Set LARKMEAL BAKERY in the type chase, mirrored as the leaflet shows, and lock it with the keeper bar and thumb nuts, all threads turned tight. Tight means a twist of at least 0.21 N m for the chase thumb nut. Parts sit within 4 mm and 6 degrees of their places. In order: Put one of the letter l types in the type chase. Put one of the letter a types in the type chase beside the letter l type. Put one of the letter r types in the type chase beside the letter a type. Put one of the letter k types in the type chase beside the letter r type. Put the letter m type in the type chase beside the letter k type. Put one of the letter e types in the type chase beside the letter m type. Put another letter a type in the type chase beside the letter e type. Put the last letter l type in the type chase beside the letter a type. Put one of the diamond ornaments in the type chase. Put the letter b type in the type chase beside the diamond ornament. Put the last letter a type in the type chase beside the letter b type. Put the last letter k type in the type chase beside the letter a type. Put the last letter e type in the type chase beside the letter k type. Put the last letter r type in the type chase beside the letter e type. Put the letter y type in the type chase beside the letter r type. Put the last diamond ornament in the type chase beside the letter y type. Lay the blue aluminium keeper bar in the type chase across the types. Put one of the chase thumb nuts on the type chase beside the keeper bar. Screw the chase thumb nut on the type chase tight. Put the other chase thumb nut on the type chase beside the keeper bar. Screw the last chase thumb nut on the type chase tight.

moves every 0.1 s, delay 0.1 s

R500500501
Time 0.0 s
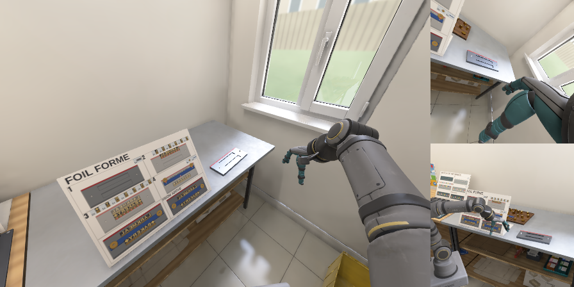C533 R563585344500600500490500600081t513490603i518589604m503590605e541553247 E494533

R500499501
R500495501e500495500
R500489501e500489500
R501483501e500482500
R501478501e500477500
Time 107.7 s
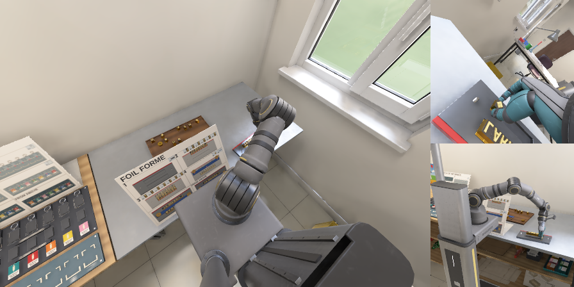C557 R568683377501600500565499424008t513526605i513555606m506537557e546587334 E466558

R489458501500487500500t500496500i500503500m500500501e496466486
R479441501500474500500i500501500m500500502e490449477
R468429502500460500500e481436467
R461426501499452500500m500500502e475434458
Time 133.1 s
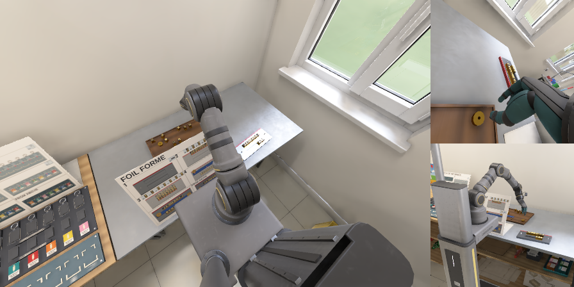C557 R490670387501600499600499494013t513522604i513558606m506536562e490574331 E466558

R421503517501449501500
R422503517501448501500
R425504516500448501500
R430505515500451501500
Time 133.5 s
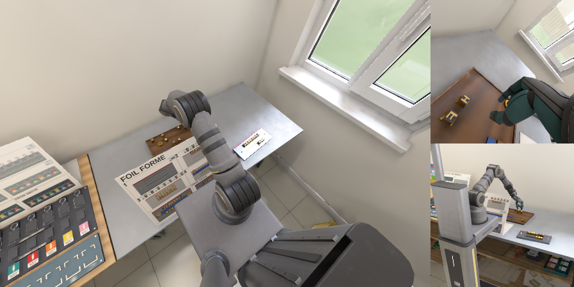C557 R464671393501600500587499549013t513522604i513558606m506536562e482577329 E466558

R446510512500461501500
R464513508501473501500
R483511505501486501500
R494506503
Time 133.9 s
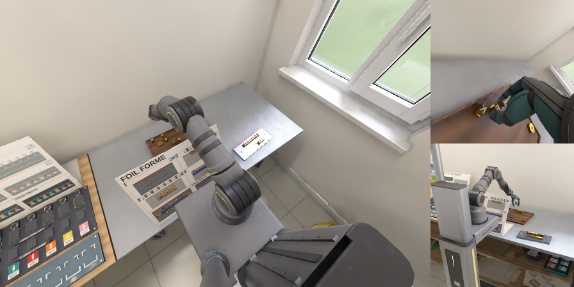C557 R443673397501600500554500584013t513522604i513558606m506536562e477581328 E466558

hold
hold
hold
hold
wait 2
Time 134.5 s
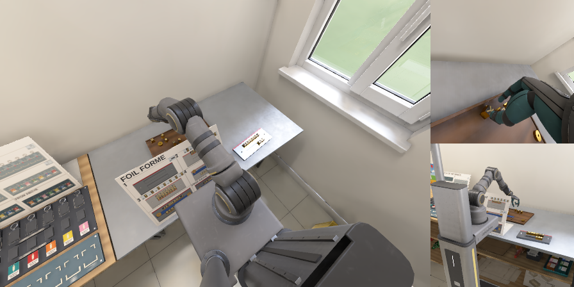C557 R442675397500600500549500587013t513522604i513558606m506536562e477582328 E466558

R502499500
hold
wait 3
R500503500
R500508500500499500500
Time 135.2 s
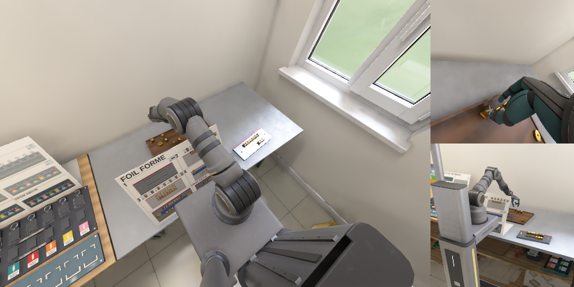C557 R442675397500600500549500587013t513522604i513558606m506536562e477582328 E466558

R500516500
R500521500499499500500
R500520499
R500515500
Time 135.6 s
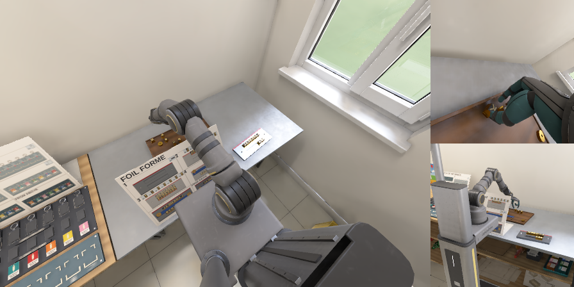C557 R442679397500600500548500587013t513522604i513558606m506536562e476585328 E466558

R500508500
hold
hold
hold
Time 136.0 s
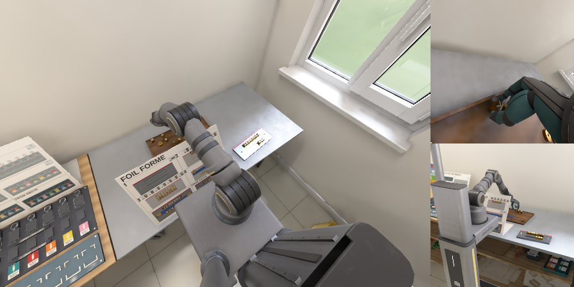C557 R442683397500600499548500588013t513522604i513558606m506536562e475588329 E466558

Rt500503500i500495500
Rt500505500i500493500
hold
Rt500504500i501493500
Rt500501500i501496499
